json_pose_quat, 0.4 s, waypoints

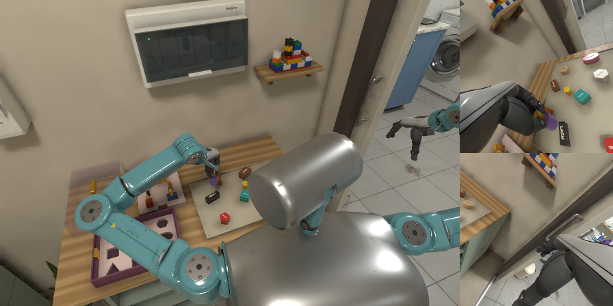R 398 -463 256, 0 0 -100, 100 0 0, 96, tips 15 -12 123, 21 106 124, 4 106 125. L 501 168 163, 0 0 -100, -86 50 0, 7, tips 15 -35 125, 24 -58 126, 6 -57 124. Base. Camera -146 208 826, 74 -12 -66, -19 -98 -3
{"right": {"position": [0.398, -0.463, 0.256], "rotation": [0.001, 0.707, 0.707, 0.001], "gripper": 0.096, "thumb": [0.015, -0.012, 0.123], "index": [0.021, 0.106, 0.124], "middle": [0.004, 0.106, 0.125]}, "left": {"position": [0.501, 0.168, 0.163], "rotation": [0.001, 0.498, -0.867, -0.001], "gripper": 0.007, "thumb": [0.015, -0.035, 0.125], "index": [0.024, -0.058, 0.126], "middle": [0.006, -0.057, 0.124]}, "base": [0.000, 0.000, 0.000]}

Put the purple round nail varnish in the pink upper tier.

{"right": {"position": [0.398, -0.463, 0.255]}, "left": {"position": [0.556, 0.240, 0.164], "rotation": [0.000, 0.625, -0.781, 0.000], "gripper": 0.000, "thumb": [0.018, -0.043, 0.122], "index": [0.022, -0.051, 0.124], "middle": [0.006, -0.055, 0.123]}}
